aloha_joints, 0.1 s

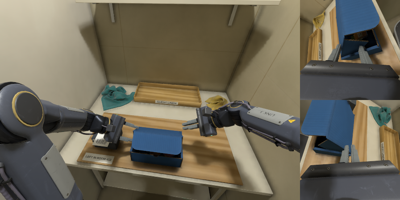R joints -12 26 -4 98 -142 -50 -134, 491 -23 180, 12 74 -66, 85 26 45, 6. L joints -15 14 -44 119 57 58 -1, 424 201 136, 37 -71 -60, -76 13 -63, 51. Torso joints 438. Base. Camera 55 22 663, 75 20 -63, 26 -97 0
[-0.265, 0.252, -0.762, 2.078, 0.998, 1.004, -0.020, 0.46, -0.207, 0.460, -0.076, 1.712, -2.477, -0.878, -2.345, 0.06, 0.438, 0.000, 0.000, 0.000]

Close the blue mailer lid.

[-0.266, 0.253, -0.763, 2.076, 0.992, 1.005, -0.011, 0.46, -0.333, 0.521, -0.103, 1.629, -2.512, -0.901, -2.074, 0.00, 0.438, 0.000, 0.000, 0.000]
